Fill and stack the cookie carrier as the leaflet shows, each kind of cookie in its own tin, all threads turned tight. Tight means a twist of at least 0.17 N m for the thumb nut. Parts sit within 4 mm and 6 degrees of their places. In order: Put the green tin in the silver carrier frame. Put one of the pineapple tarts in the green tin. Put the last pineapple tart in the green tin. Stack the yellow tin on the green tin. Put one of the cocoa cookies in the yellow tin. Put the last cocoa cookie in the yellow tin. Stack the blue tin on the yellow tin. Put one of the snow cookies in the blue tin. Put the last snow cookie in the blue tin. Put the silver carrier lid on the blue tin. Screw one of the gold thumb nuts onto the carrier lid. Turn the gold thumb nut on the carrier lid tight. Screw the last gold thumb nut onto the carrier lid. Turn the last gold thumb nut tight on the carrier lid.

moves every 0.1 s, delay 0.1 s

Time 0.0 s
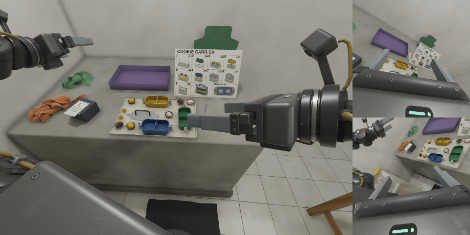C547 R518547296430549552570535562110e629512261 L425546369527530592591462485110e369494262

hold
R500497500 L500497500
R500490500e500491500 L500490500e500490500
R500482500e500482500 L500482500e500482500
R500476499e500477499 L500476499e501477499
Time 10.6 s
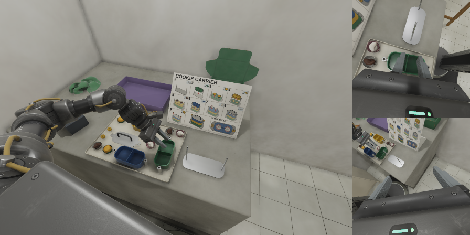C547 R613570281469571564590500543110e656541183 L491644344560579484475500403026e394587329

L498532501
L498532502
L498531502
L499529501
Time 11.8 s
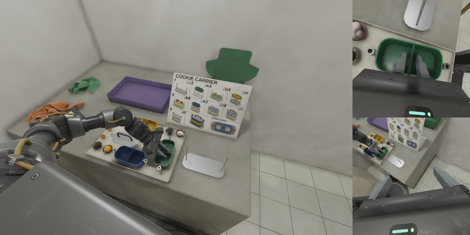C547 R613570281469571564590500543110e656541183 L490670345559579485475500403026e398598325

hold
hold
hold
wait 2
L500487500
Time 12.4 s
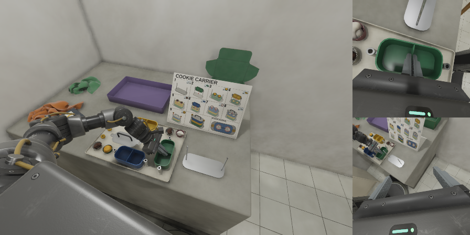C547 R613570281469571564590500543110e656541183 L490669344559579485475500403003e398598325

L500472500
L500458501
L501449500
L501446499499499500500
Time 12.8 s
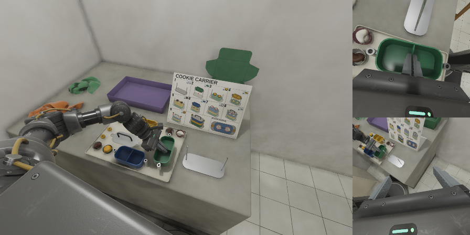C547 R613570281469571564590500543110e656541182 L490659345559579485476500403003e396593326

L505447497499498500500
R500500500 L515454490499494500500
L526462484499488501500
L534477478498484501500
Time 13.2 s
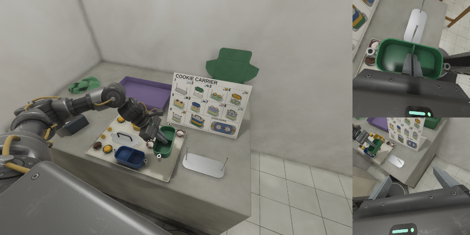C547 R613570281469571564590500543110e656541183 L493638343560579487480499402003e395585330

L539489476498483501500
L542496474498482501500e544513517
L542498474498481501500e553502522
L542499473499482501500e561489527
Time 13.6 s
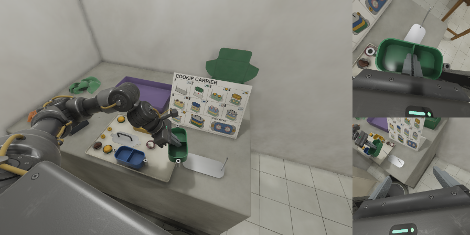C547 R613570281469571564590500543110e656541183 L508632333560580500504497400003e408589336

L544499471500482501500e575478531
L544499471500483500500e588469526
L545499471501484500500e603457520
L544499471502485500500e617444507
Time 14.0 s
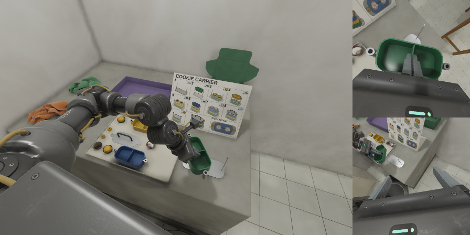C547 R613570281470571564590500543110e656541183 L527632322557580515530496405003e438581347

L541498473503485500500e623436489
L534498477502487500500e606439473
L527498482502490500500e583449467
L514499489501494500500e547471476
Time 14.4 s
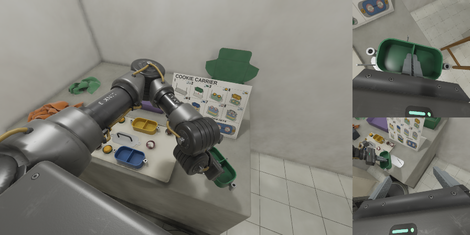C547 R613571281469571564590500543110e655541183 L543632311554579529548499412003e484558345

L504500496e518489490
hold
hold
L500499500
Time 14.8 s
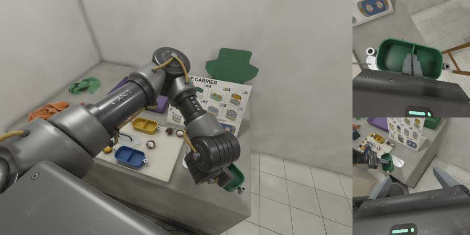C547 R613570281469571564590500543110e656541183 L548632308552579533553500415003e497550339

L499499502500498500500
L497500508500493500500e508484494
L494501515500488500500e513477490
L492501520500485500500e517475487
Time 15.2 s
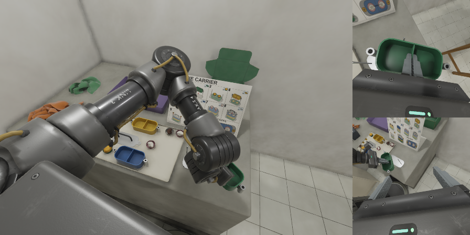C547 R613570281469571564590500543110e656541183 L547632310551579534556500417003e498548338

L490501522500483500500e516476486
L490500523500482500500e515474485
L489501523500481501500e514477485
L489501523500481501500e512482487
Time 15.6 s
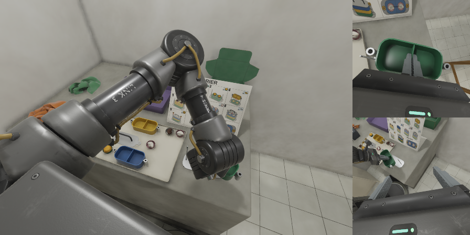C547 R613570281469571564590500543110e656541183 L543632319542579545574499433003e504538332

L489501523500481500500e508488491
L489501523500482500500e503493496
L490501521500484500500e500497499
L492500518500486501500
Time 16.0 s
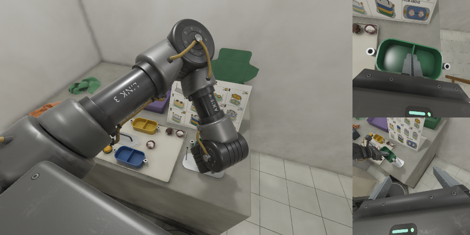C547 R613570281469571564590500543110e656541183 L539633328528579555590500455003e507533329

L494502511500491501500
L497504505500496500500
L499506501
L500506500
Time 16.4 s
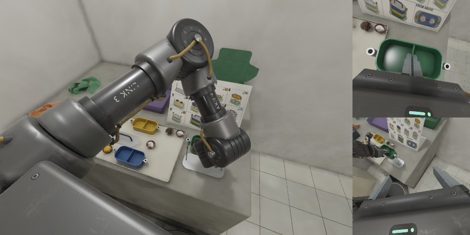C547 R613570281469571564590500543110e656541183 L536634334519579558595500468003e507533329

L500506499
L500505499
L500506499
L499509500
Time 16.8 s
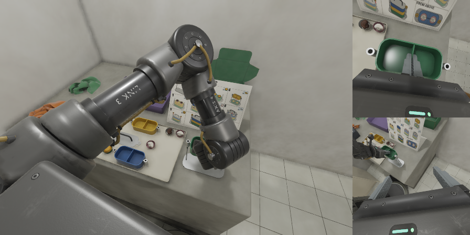C547 R613570281469571564590500543110e656541183 L537637334519579558595500468003e507536329

L499508500
L500504500
hold
hold
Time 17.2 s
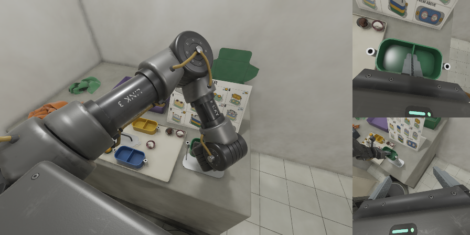C547 R613570281469571564590500543110e656541183 L537640334519579558595500468003e508539330

L499501499
L499503499
L499505499
L500505500
L500504500
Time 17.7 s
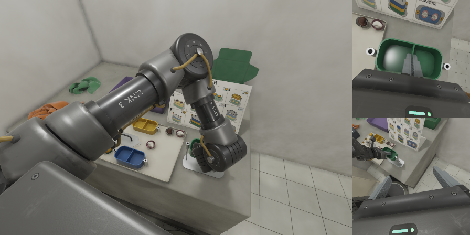C547 R613570281469571564590500543110e656541183 L536641333519579558595500468003e508540330

hold
hold
hold
L500507500
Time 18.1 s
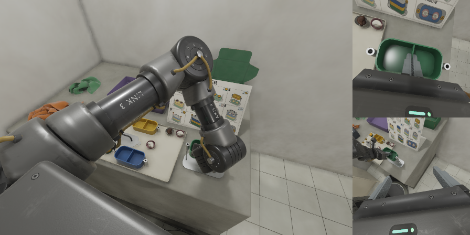C547 R613570281469571564590500543110e656541183 L536642333519579558595500468003e508541330

L500515500
L500524500
L499529499
L499530499e497533502
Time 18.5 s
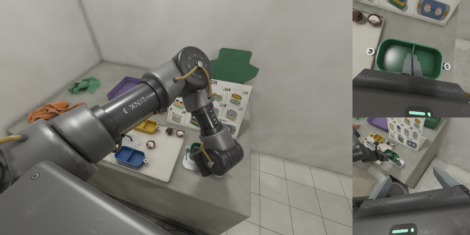C547 R613570281469571564590500543110e656541183 L537650333519579558595500468003e508546330

Re499498499 L499531499e493536502
L500531500e491536503
L500529501e489535502
L499524500e489530502
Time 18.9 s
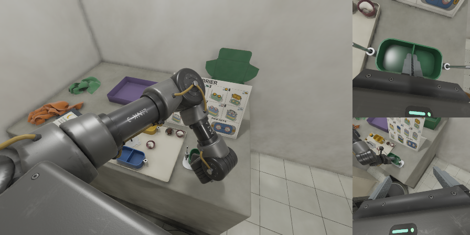C547 R613570281469571564590500543110e656541182 L537663333519579558595500468003e506560331

L499515499500500500520
L499508499
hold
hold
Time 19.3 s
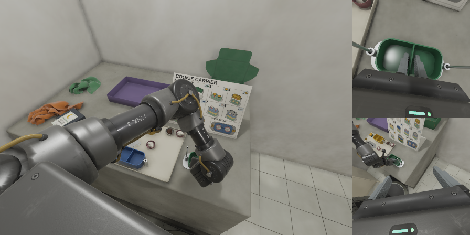C547 R613570281469571564590500543110e656541182 L536669333519579558595500469022e504569331

hold
hold
L500488501
L500476500
L500469500
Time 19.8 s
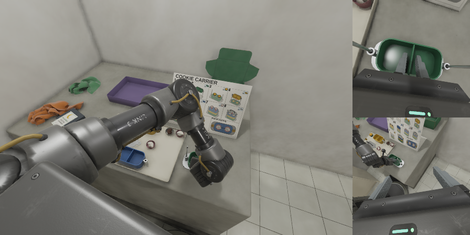C547 R613570281469571564590500543110e656541182 L536667333519579558595500468023e504568332

L500466500e505469501
L500457501e509454497
L499449500500499500536e510444494
L491448501499498500500e502437495
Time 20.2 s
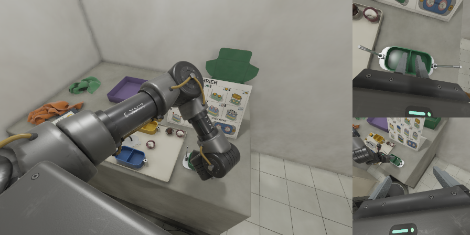C547 R613570281469571564590500543110e656541182 L536652333519579558595500468023e506554332

L479453503497497500500e489443502
L462473506494495500500e472464515
L450491508492493500500
L443505510491492500500
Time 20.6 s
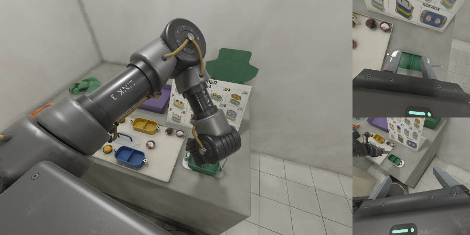C546 R613571282469571564590500543110e655541183 L528634335517581555596498472057e501533334

L445510510491492500500
L445513508491492501500
L445512507491492501500e432514526
L445512507492492500500e426515522
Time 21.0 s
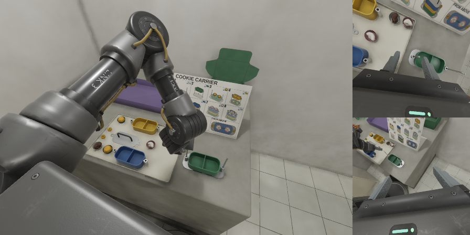C547 R613571281469571564590500543110e656541182 L505637338511588546599496484059e479534346

L445512508492492500500e418515516
L444512509491492500500e408523509
L444513508491492500500e401525499
L444512508491492500500e403525489
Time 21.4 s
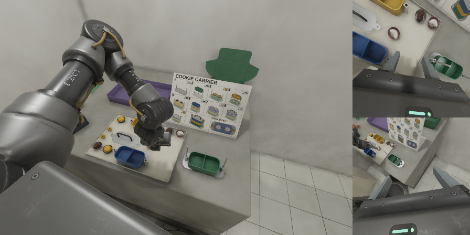C547 R613570281469571564590500543110e656541182 L482642341506593536600495496059e445541353

L444511508492492500500e409520478
L444511508492492500500e417515472
L445512508492492500500e429509468
L446511508491492500500
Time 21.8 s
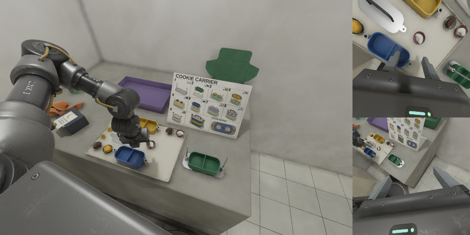C547 R613570281469571564590500543110e656541182 L459647345503597525600495508059e407549345

L446511508491492500500
L446511508492492500500e454510463
L445512507492492500500e462509466
L445511507491492500500e470504471
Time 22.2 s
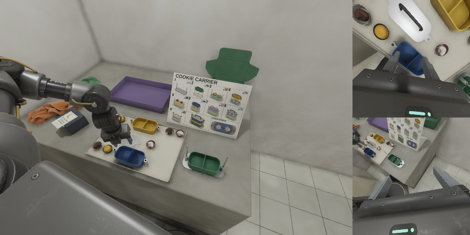C547 R613570281469571564590500543110e656541182 L436652348501599513598497520059e384552330

L447512508492492500500e479502478
L460515506494494500500
L476517504497496500500
L489512502
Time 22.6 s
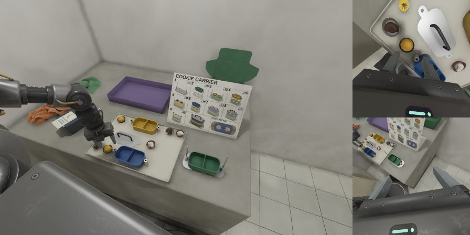C547 R613570281469571564590500543110e656541182 L416657351501600501595499531059e375554321

hold
L500500500500500501500
hold
hold
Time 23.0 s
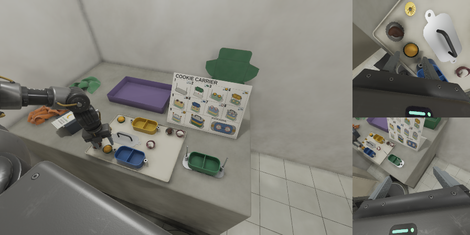C547 R613570281469571564590500543110e656541182 L413661351500600500595500532059e374554321

L499511501
L497522502
L497526501
L499522501
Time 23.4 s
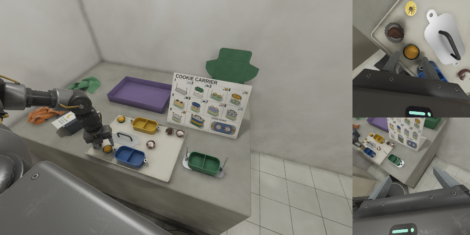C547 R613570281469571564590500543110e656541182 L412665352500600500595500532059e376556322

L500513500
Le499506498
hold
L500500499500500500496
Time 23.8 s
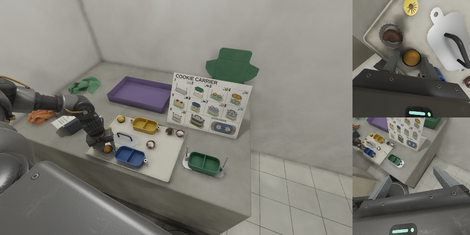C547 R613570281469571564590500543110e656541182 L412671352500600500595500532059e378559324

hold
L500500500500500500496
hold
L500500500500500500496
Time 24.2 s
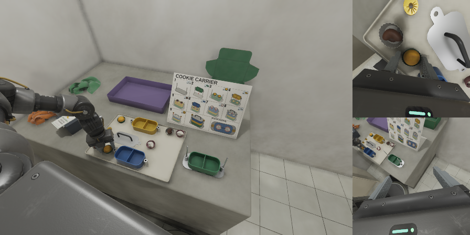C547 R613570281469571564590500543110e656541182 L412671352500600500595500532055e377560323

hold
L500500500500500500496
hold
L500499500500500500496
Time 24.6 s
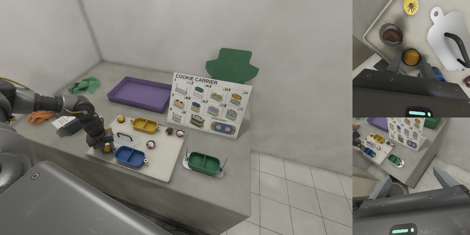C547 R613570281469571564590500543110e656541182 L412671352500600500595500532048e378560323

hold
L500500500500500500497
hold
hold
hold
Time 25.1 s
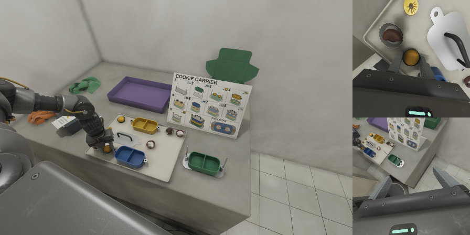C547 R613570281469571564590500543110e656541182 L412671352500600500595500532044e377560323

L500487500
L502473500
L513465498
L527465495500499500500
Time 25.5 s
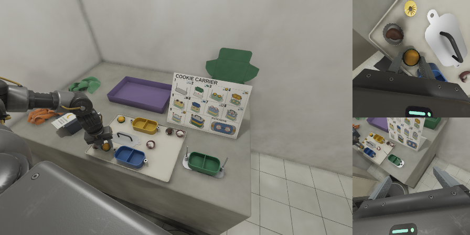C547 R613570281469571564590500543110e656541182 L413664352500600500595500532043e376558322

L540473493
L548481493499498500500e523494524
L552485493499498500500e530494529
L552486493500498500500e533496529
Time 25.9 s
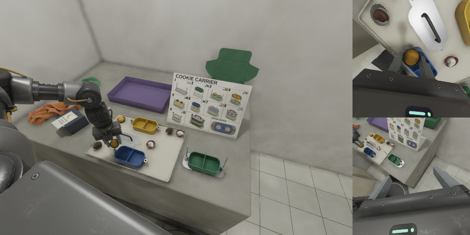C547 R613570281469571564590500543110e656541182 L430654349500600500594500534043e380555326

L552486491500498500500e536495529
L551485491
L552485491499498500500
L552485492
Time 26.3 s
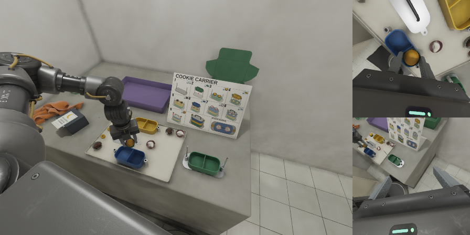C547 R613570281469571564590500543110e656541183 L451647346500600500593500537043e395552338

L552485492500498500500
L552485492e551487521
L551486491500498500500e555480518
L551485491e555482514
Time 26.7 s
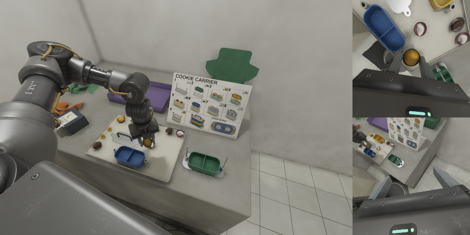C547 R613570281469571564590500543110e656541182 L473641342500600500592500539043e415549348

L552485492499498499500e553487509
L552485492e555483505
L551486492500498500500e556479502
L551485492500498500500e553484499
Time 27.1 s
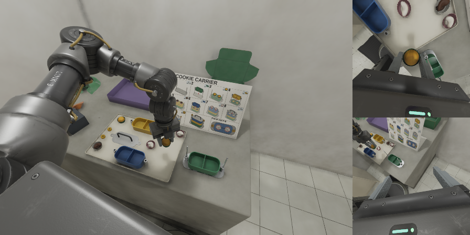C547 R613570281469571564590500543110e656541182 L494635339500600500591500542043e438542353

L551485491e550488496
L550487492500499499500
L548495493500498499500
L543506493
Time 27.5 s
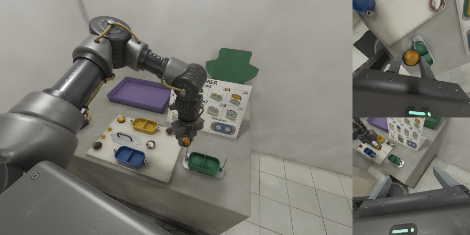C547 R613570281469571564590500543110e656541182 L515630336500600500590500544043e459536351

L531520495500499500500
L519530497
L508535499
L502536500
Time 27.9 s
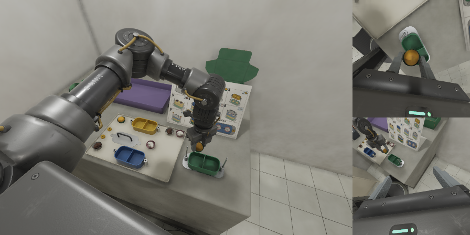C547 R613570281469571564590500543110e655541182 L527639334500600499589501545043e473542349

L499536500
L500535500
L500530500
L500523500
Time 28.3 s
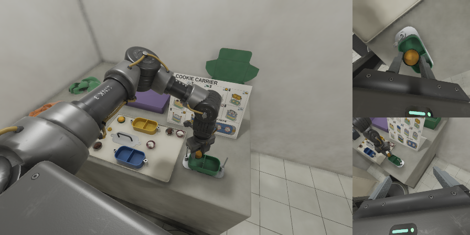C547 R613570281469571564590500543110e656541182 L527654334500600499589500545043e476554348

L499512499
hold
L499500500
hold
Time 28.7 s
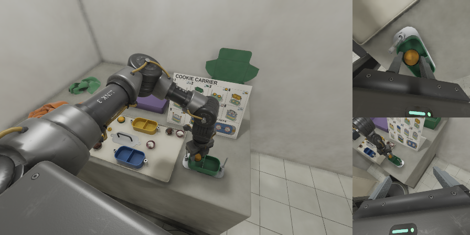C547 R613570281469571564590500543110e656541182 L527658334500600500589500545043e477559348

hold
L501507500
L501514501
L500518500
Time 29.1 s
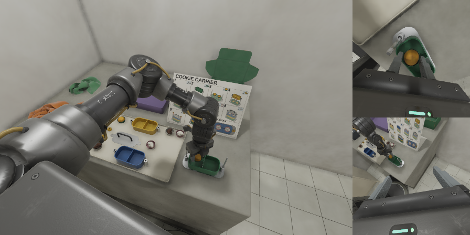C547 R613570281469571564590500543110e656541182 L527660334500600500589500545043e477559348

L499517501
L499517500
L500516500501499500508
L500511499
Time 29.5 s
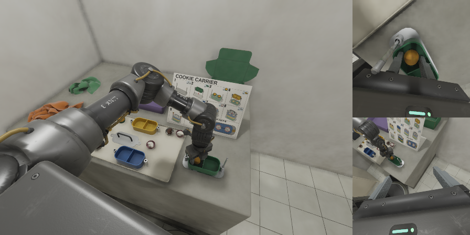C547 R613570281469571564590500543110e656541182 L527668334500600500589500545043e477565347

L500504500500500500500
hold
hold
hold
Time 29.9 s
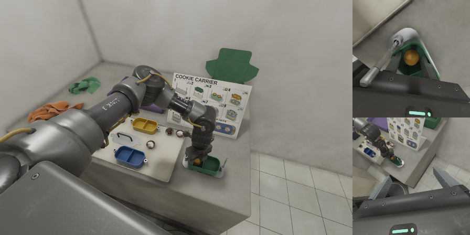C547 R613570281469571564590500543110e656541182 L527670334500600500589500545051e478567346

hold
hold
L500491500
L500483500
L500479500
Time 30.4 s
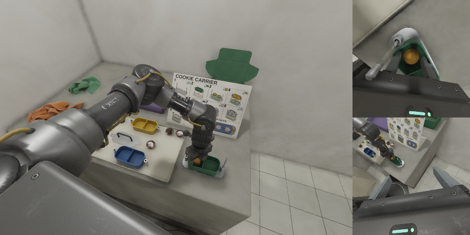C547 R613570281469571564590500543110e656541182 L527667334500600500589500545051e478566346

L500478499
L500474500
L500469501
Re500500500 L500459500e496469503
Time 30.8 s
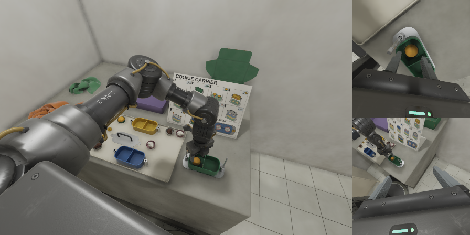C547 R613570281469571564590500543110e656541182 L527657334500600500589500545051e476560348

L498452500500500500507e494462503
L493449504500502500500
L486454509500505500500e481461503
L473470517499510500500e472469504
